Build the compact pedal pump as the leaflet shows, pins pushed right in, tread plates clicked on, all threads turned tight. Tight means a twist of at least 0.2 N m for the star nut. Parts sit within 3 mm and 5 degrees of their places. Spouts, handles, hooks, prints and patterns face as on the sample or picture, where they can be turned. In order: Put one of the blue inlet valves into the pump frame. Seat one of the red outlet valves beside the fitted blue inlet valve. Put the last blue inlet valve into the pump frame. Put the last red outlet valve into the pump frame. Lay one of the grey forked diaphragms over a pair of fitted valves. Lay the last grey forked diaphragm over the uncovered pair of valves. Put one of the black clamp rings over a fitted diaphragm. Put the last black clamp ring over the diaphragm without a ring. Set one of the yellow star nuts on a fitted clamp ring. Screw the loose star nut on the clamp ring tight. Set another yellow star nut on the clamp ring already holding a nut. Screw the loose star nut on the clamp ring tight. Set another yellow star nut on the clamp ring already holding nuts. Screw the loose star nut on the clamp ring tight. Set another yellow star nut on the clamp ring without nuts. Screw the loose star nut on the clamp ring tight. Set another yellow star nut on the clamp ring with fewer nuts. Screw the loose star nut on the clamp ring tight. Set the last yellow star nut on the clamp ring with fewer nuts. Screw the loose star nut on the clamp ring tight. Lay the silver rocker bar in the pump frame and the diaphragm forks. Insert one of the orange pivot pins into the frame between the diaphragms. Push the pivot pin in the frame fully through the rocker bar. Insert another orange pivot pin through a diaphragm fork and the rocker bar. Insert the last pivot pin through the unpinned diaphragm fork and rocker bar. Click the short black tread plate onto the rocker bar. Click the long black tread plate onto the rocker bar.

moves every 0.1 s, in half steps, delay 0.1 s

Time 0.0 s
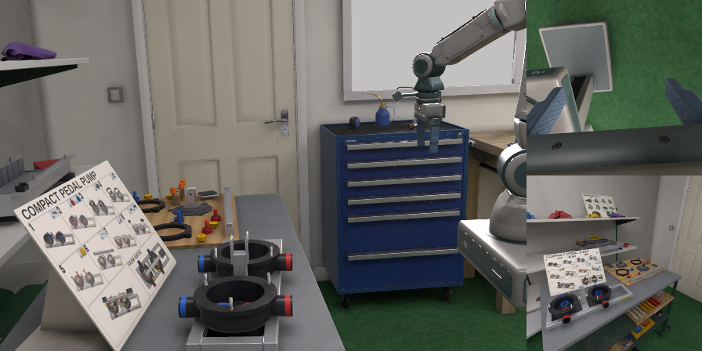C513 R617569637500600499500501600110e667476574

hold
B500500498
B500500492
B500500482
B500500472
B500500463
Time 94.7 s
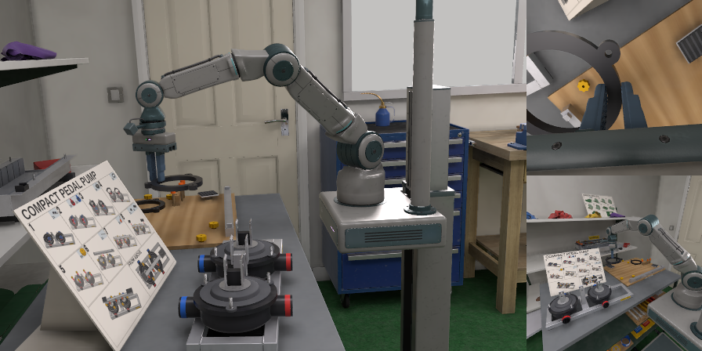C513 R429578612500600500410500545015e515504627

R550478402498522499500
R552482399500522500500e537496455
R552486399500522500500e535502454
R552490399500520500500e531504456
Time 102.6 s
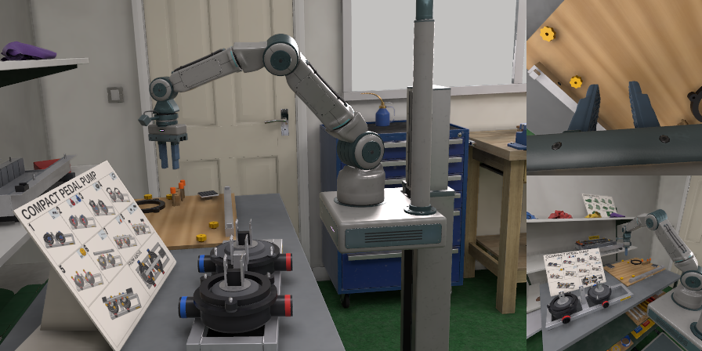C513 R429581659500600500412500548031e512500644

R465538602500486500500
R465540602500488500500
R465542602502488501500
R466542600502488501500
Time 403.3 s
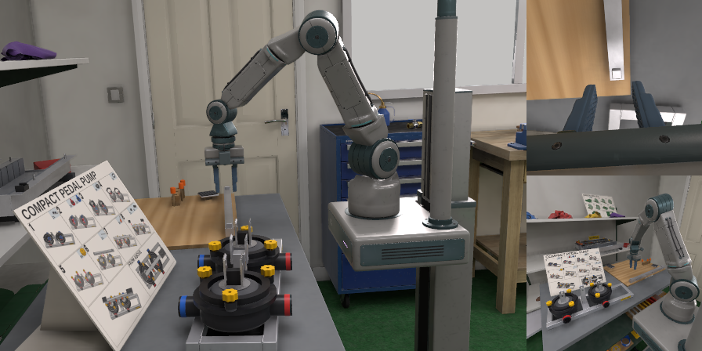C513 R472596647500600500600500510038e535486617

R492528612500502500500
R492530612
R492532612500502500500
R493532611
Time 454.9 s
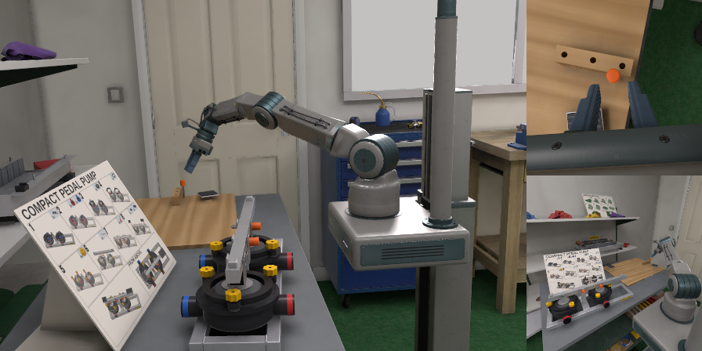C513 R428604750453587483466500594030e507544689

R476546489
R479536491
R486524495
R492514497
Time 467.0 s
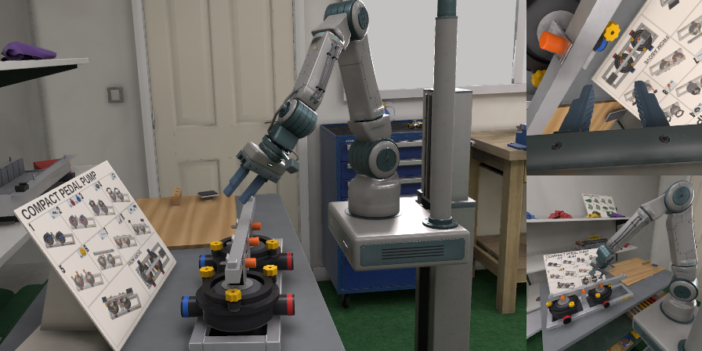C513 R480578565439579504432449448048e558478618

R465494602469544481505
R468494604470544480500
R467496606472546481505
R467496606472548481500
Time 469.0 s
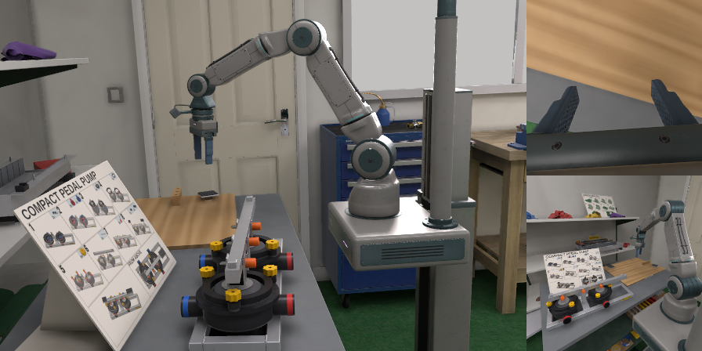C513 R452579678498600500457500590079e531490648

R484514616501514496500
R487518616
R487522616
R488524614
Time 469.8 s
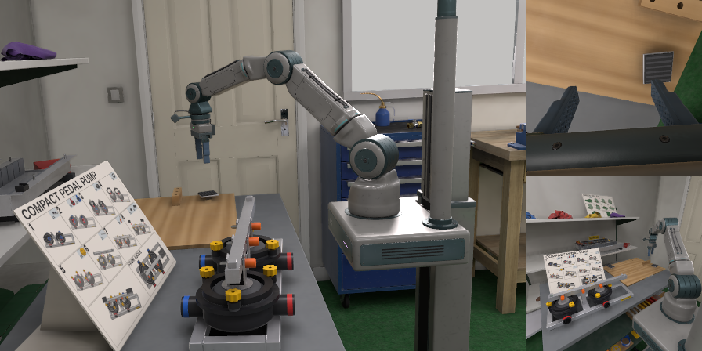C513 R447589725500600500463500593079e516512673

R496564595
R497572576
R499574554
R498562529
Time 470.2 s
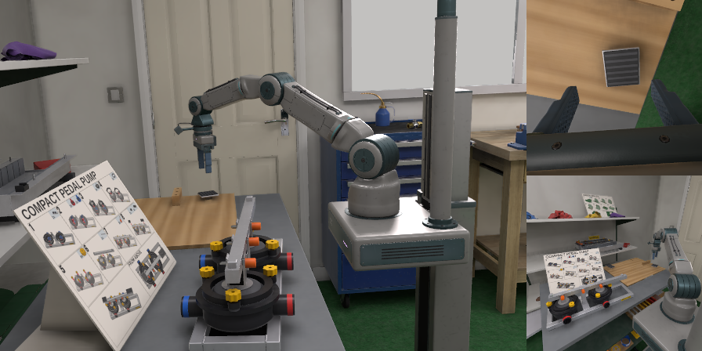C513 R447604741500600500463501593079e512528684

R499544512
R499524502
R500508500
hold
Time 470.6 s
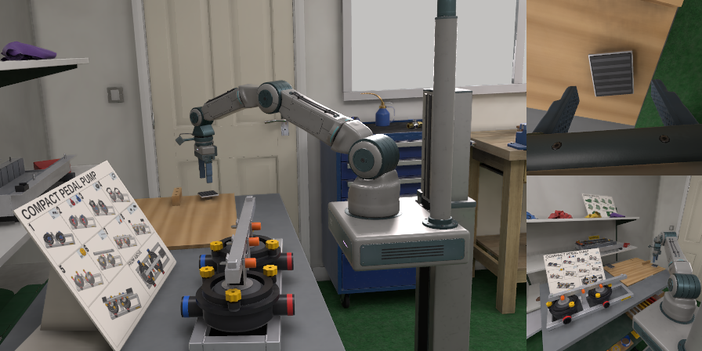C513 R447610743500600500463500593079e511531686

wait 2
R501512498
R501528498
R504546498
R504556498
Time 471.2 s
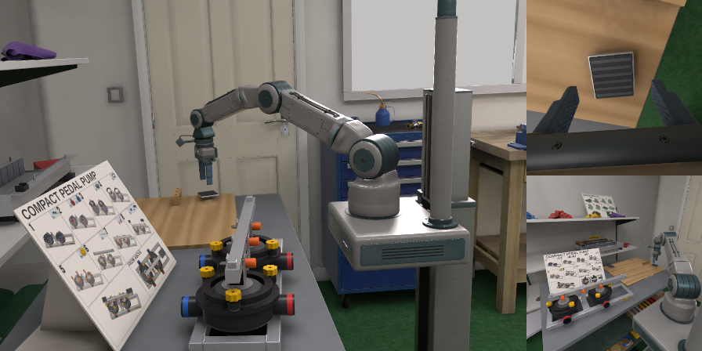C513 R447613743500600500463500593079e510532686

R504554498
R500544500
R500528500
R500518500
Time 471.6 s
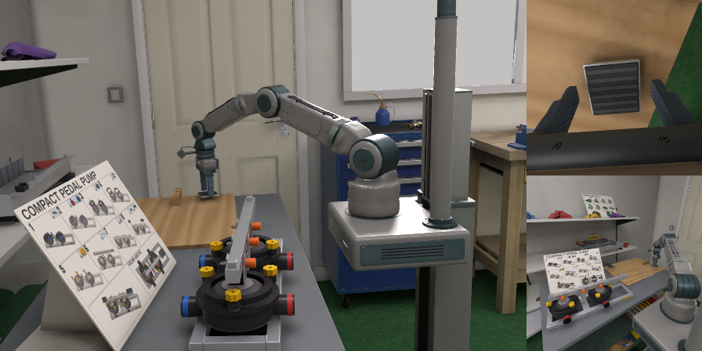C513 R447624742500600500463500593079e509536687

R500508500
hold
hold
R500498500499500502460
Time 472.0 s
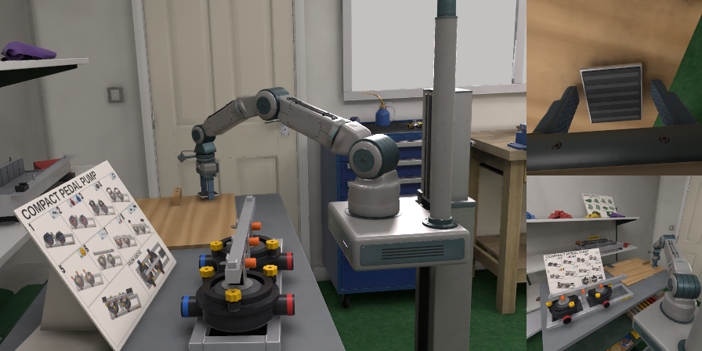C513 R447625742500600500463500593079e509536687

R500498500499500502460
R500500500500500500460
R500500500500500500490
R500500500500500500490
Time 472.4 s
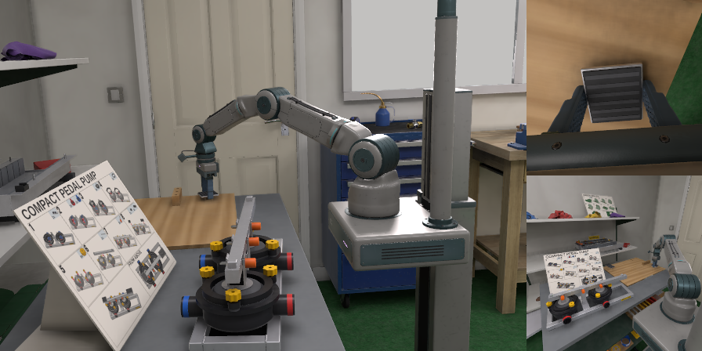C513 R447625742500600500463500593059e509536687

R500500500500500500490
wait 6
R500500497
hold
hold
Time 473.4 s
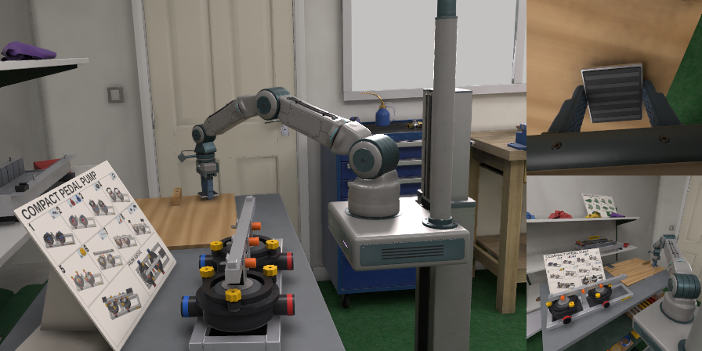C513 R447625742500600500463500593059e509536687

hold
R500484500
R501468498
R501458488500498500500
R505460471500496500500
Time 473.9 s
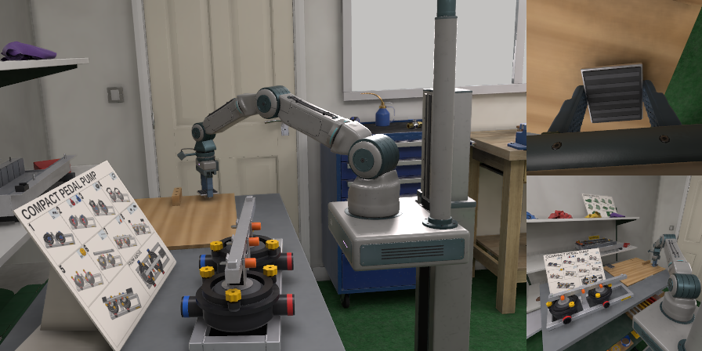C513 R447621742500600500463500593059e510533686

R507460445500492500500
R512460421500490500500
R514462403501490498500
R514464395501490498500
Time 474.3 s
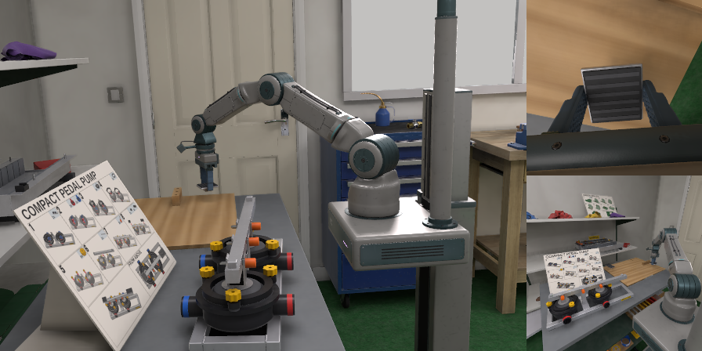C513 R449613730499600500458500591059e513518677

R515468391500488500500
R517470389498486499500
R515472388498486499500
R515474388498486499500
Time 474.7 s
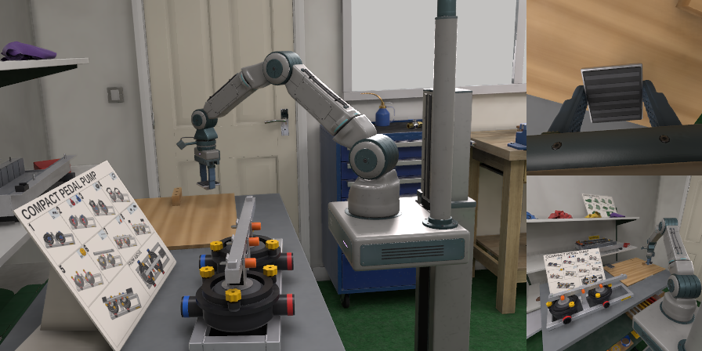C513 R453607707500600500450500587059e519504665

R515474388500486500500
R518476388500484500500
R516476387501484498500
R516478387500484497500
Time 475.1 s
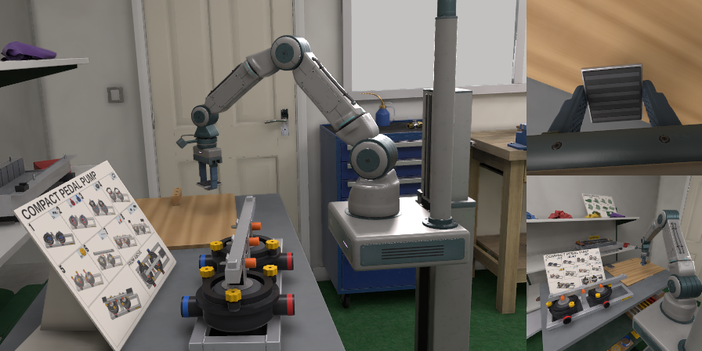C513 R456602684500600500441499581059e525494653

R515478388498484499500
R517478389498484499500
R518478388500484500500
R516478387500484500500
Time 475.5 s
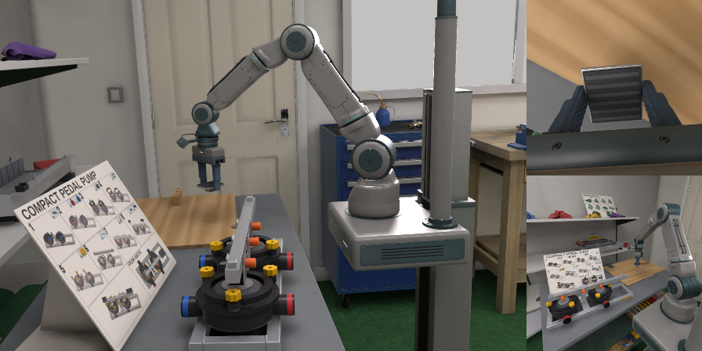C513 R459597661500600500432500573059e531488644

R516480387500484500500
R516480387498484499500
R516480387498484499500
R516480387500482500500
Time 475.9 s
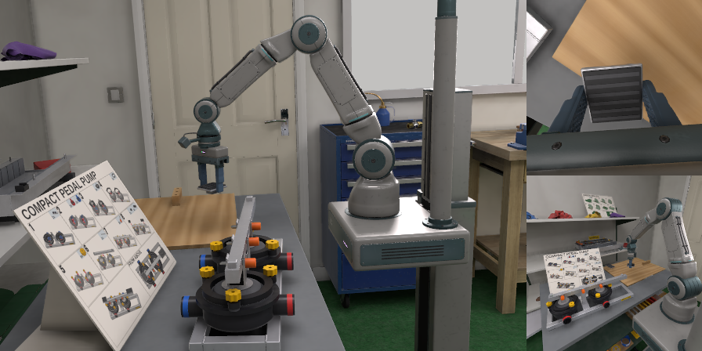C513 R463593638500600500424500565059e536485635

R516482387501482498500
R516482387500482500500
R516482387498484499500
R518484388498484499500
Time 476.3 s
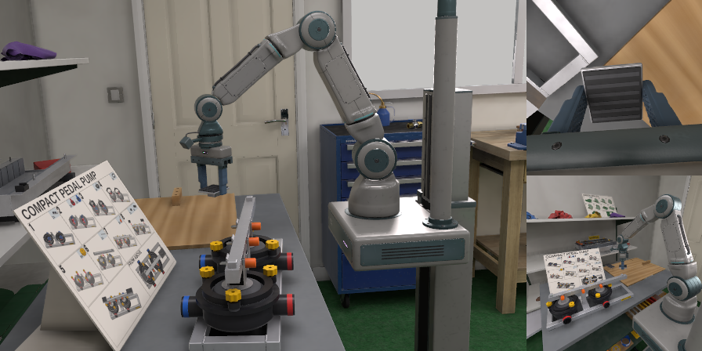C513 R466589614500600501417500555059e538484629

R516484387500484500500
R516484387500482500500
R518484388500482500500
R518484388498484499500
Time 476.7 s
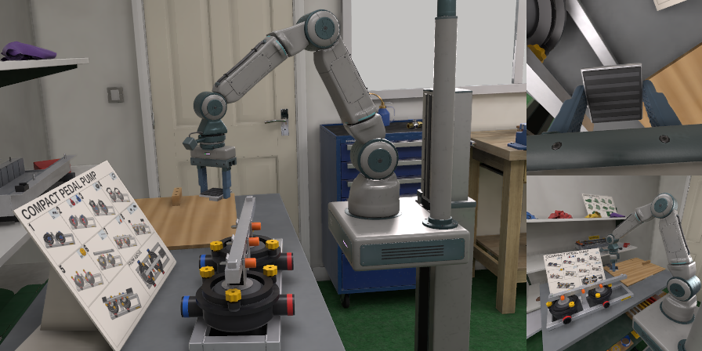C513 R469586591501600501410500544059e538484622

R516484387498484499500
R516484387500484500500
R516486387500484500500
R516486387500486500500
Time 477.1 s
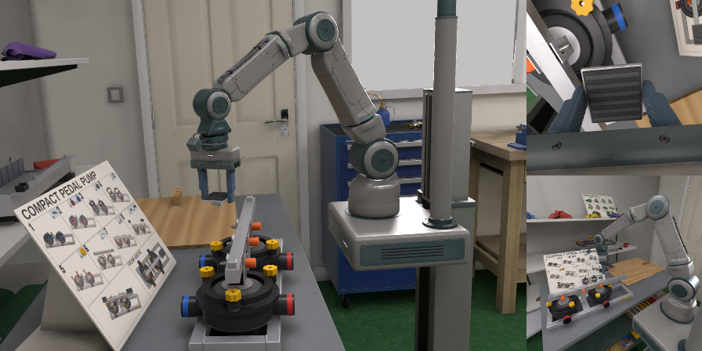C513 R473583568501600502406500534059e535487614

R516488387498486499500
R518488388498486499500
R518488388500484500500
R518490388500484500500
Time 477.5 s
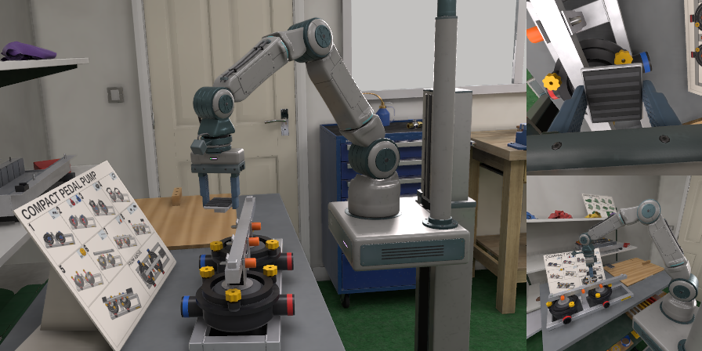C513 R476580545502600502403501524059e530492603

R516492387500486500500
R516492387498488499500
R516494387498488499500
R518496388500488500500
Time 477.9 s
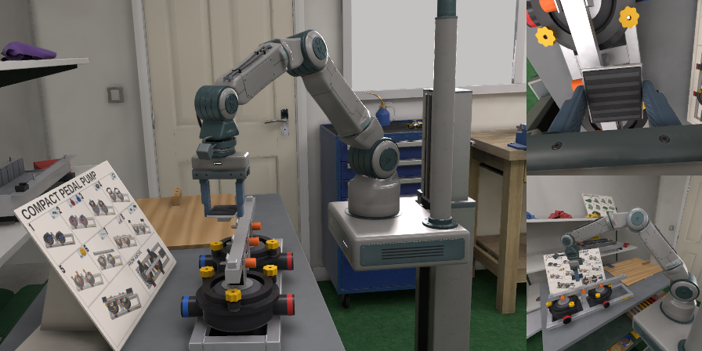C513 R479579521502600502401502514059e526502589

R516500397499490502500
R514506410499492502500
R509510436498494499500
R505514461500494500500
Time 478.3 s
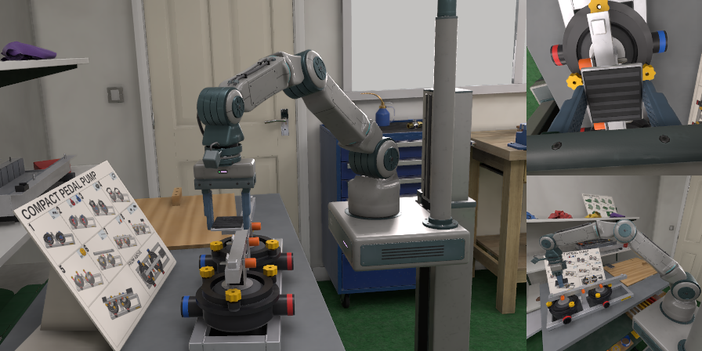C513 R482579501501600502400501507059e524514575

R503510482
hold
hold
hold
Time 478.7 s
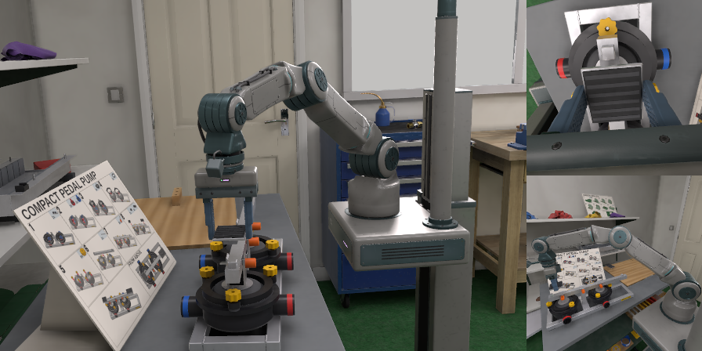C513 R483581497501600502400501505059e524516573

hold
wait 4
R501500488
R502504474499500502500
R505510461
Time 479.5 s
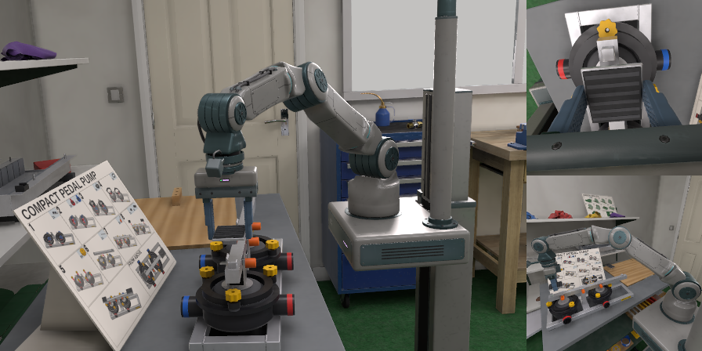C513 R483581495501600502400501505059e525518571

R503514460499500502500
R502520471
R501524488499500502500
R501522498
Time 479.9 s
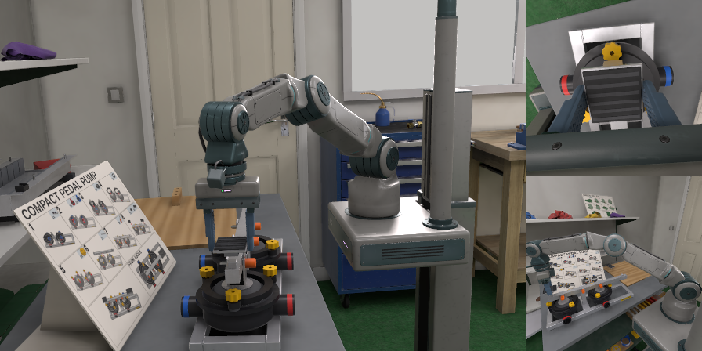C513 R484585489500600502400500505059e525524565

R499518502
R499516502
R499516502
R500516500
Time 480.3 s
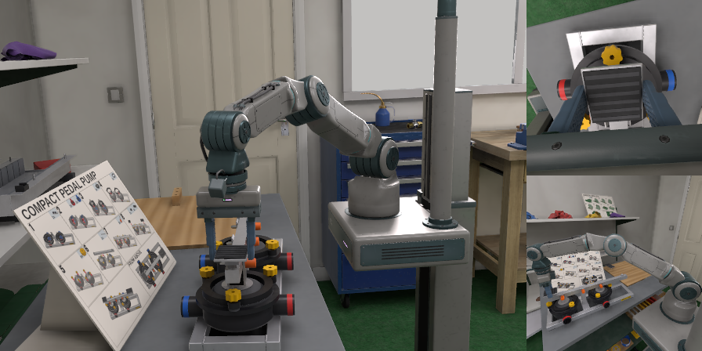C513 R484589489500600501400500505059e525524566

R500514500
R500510500
hold
hold
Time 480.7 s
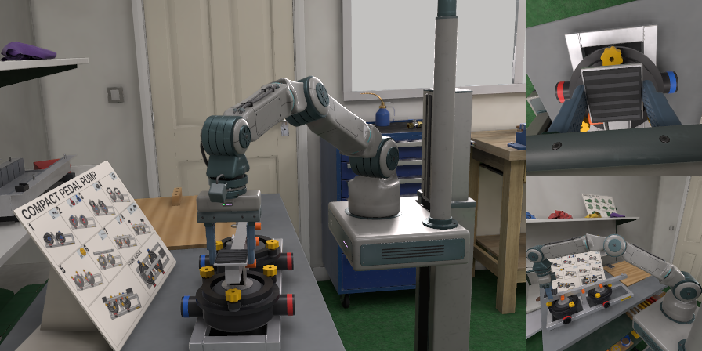C513 R484590489500600501400500505059e524524566

R500514500
R500522500
R500528500
R502536501
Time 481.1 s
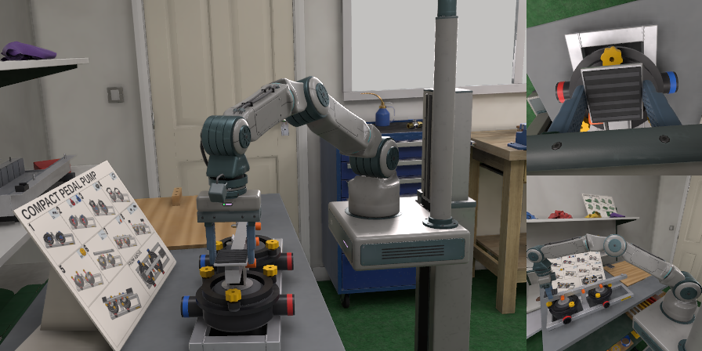C513 R484590489500600501400500505059e524525565

R502542501
R502548501
hold
hold
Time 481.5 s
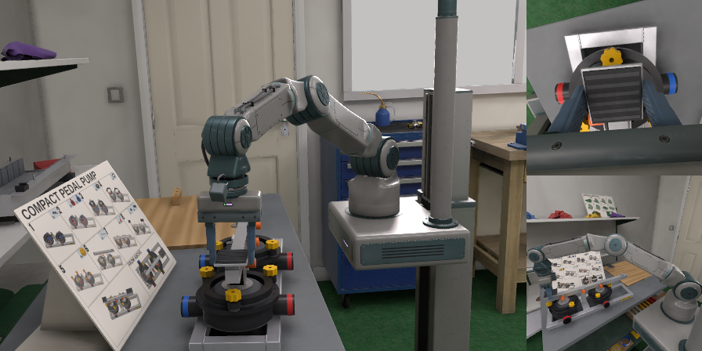C513 R484590488499600499400499505059e524524566

R502538501
R502528501
R502520501
R502510501
R502500501
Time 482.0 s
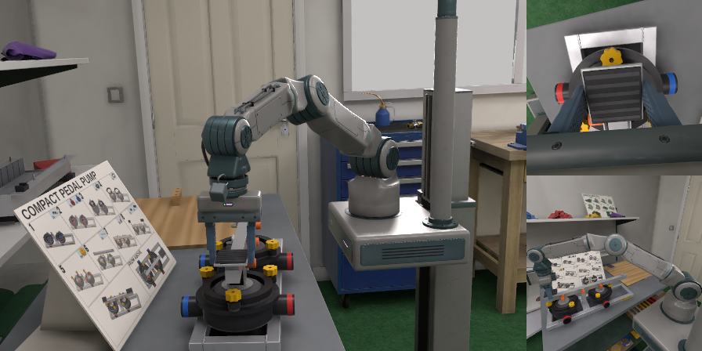C513 R484590489499600499400499505059e525524566

R502492501
R502490501
hold
hold
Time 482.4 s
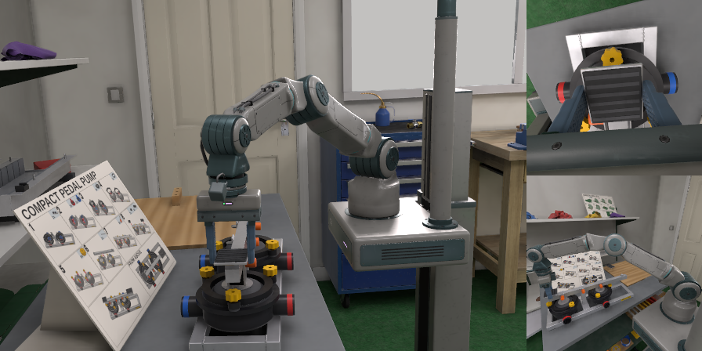C513 R484589488500600500400500505059e525524566

hold
R500494503
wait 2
R500500503
R500506503
R502512501
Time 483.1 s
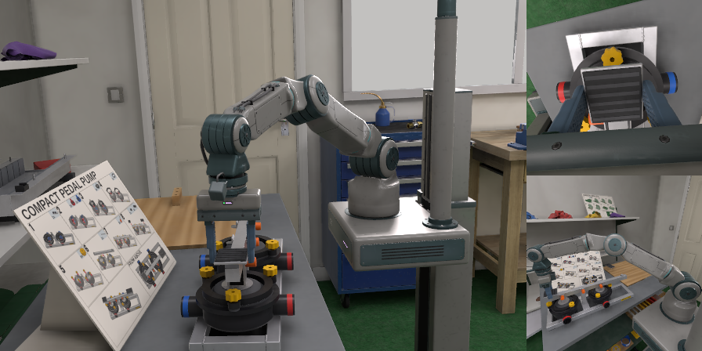C513 R484590488500600500400500505059e525524566

R502516501
hold
hold
R502506501
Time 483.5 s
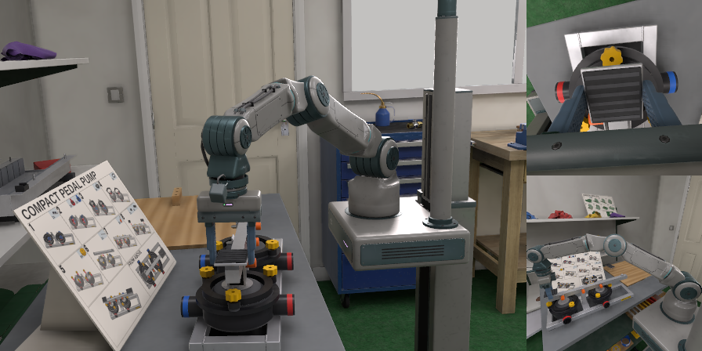C513 R484590489499600501400499505059e525524566

R502502501
R502500501
R502500501501500498516
hold
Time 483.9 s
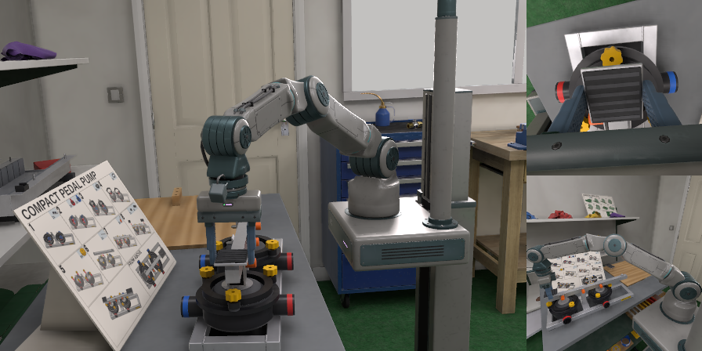C513 R484590489500600501400500505064e525524566

hold
R500500500500500500500
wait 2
R502484501
R502464501
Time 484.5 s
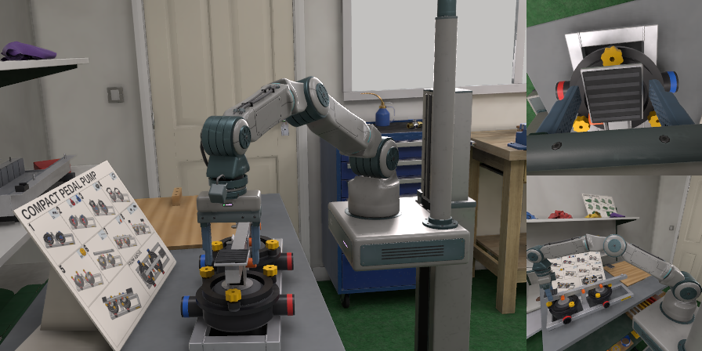C513 R484590489500600501400500505075e525524566

R500438503499504502500
R498422506499508502500
R498406516499510502500
R495396529499514502500
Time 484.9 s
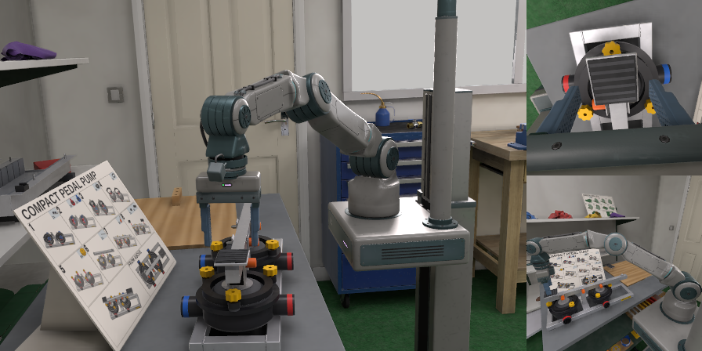C513 R484577489499600501400499508075e527521566

R492396547500516503500
R490404563500516503500
R486418577500516503500
R482428589499518504500
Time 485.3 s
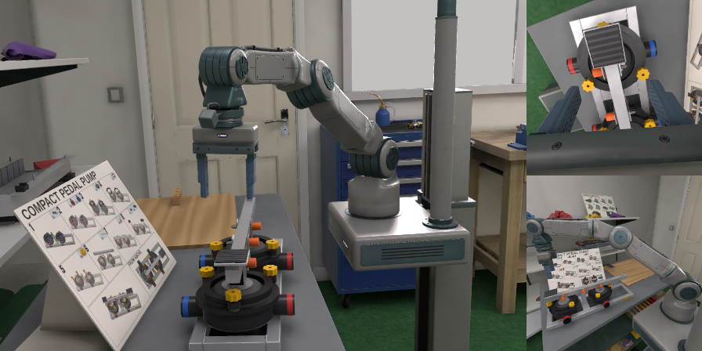C513 R482556499497600500402497519075e529509575

R479442597498518503500
R480452603498518503500
R476464607499518504500
R476472610499520504500
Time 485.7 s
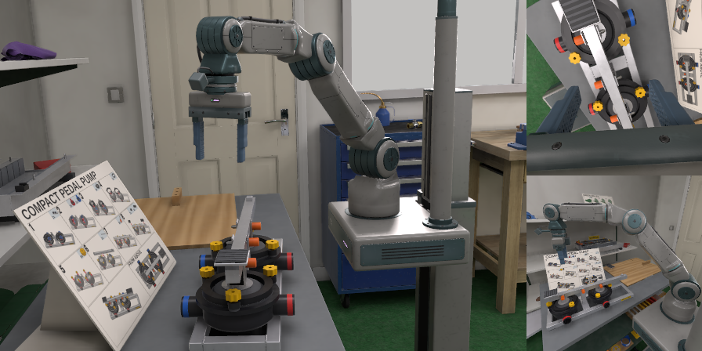C513 R478545520495600499405495532075e533495593

R473482611499520502500
R472488612499520502500
R469494613498520503500
R468498611499520504500
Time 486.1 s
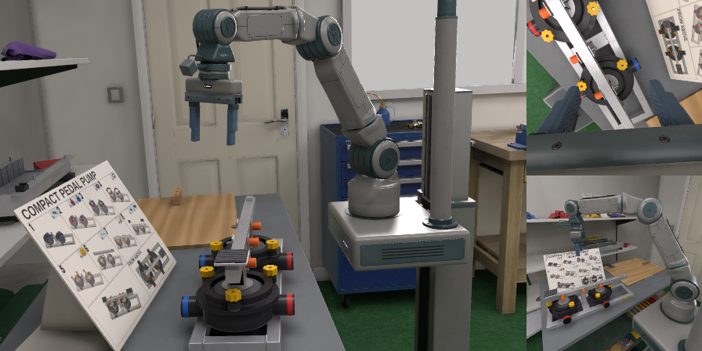C513 R472542543492600499411494545075e540486607

R462504609499522504500
R457512606498522503500
R453516605496522505500
R447518603496522505500
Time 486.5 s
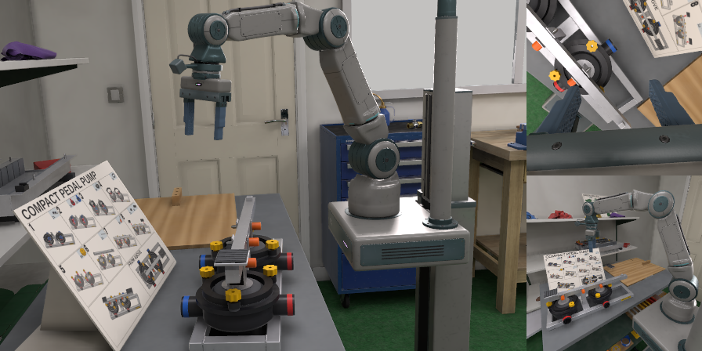C513 R464543565489599498419492558075e544483616

R442522596496522505500
R437528593498522503500
R432530589498522503500
R426534584496522505500
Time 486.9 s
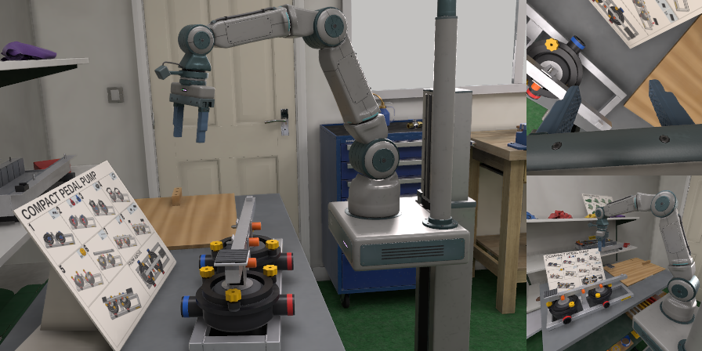C513 R452548585486599498430492571075e540483620

R421536578495522504500
R419540574495522504500
R417542570496522505500e439532521
R416546564496520505500
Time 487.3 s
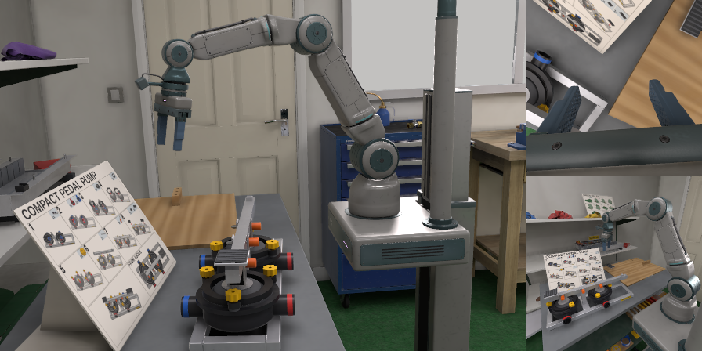C513 R436556601483599497442493581075e529489624

R415548561495520504500
R414552560495520504500
R414554557496518505500
R416558554496518505500
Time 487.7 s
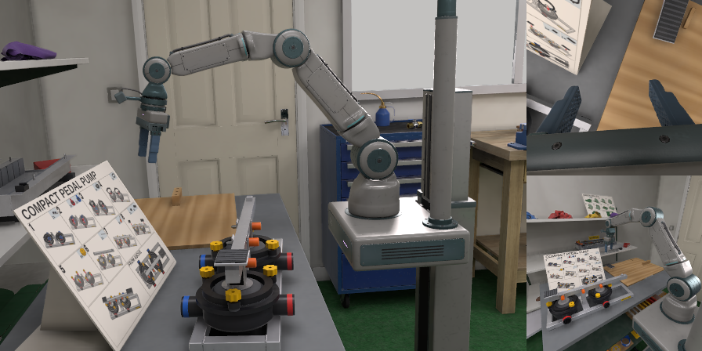C513 R418566613481598497454494589075e514499627

R417562552495518504500
R420566552495518504500
R424572550495518504500
R429578547496518505500
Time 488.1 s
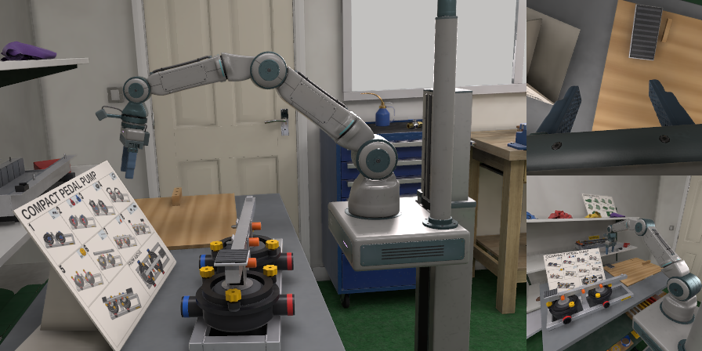C513 R401579624478598496466496594075e500515631

R439586544496516505500
R447590540495516504500
R460590530496514502500
R471584521496512502500
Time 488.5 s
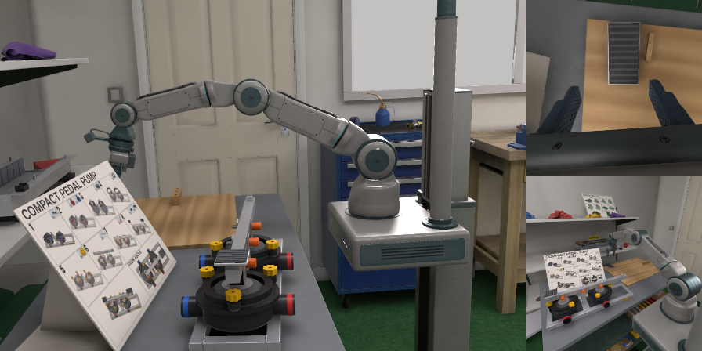C513 R389597633476597495478499597075e490532634

R484566511498508503500
R495544506499506502500
R499522502
hold
